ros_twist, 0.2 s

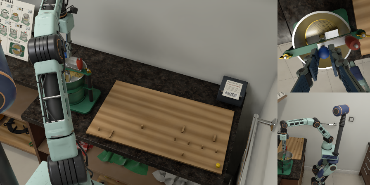R 537 315 1096, 0 -1 -100, 2 -100 1, 23. Base. Camera -418 -396 2013, 66 25 -71, 38 -92 2

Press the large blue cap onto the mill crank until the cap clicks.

twist: {linear: {x: -0.003, y: 0.018, z: -0.064}, angular: {x: -0.01, y: -0.02, z: 0.04}}
gripper: {position: 0.000}
cmd_vel: {linear: {x: 0.000, y: 0.000}, angular: {z: 0.00}}
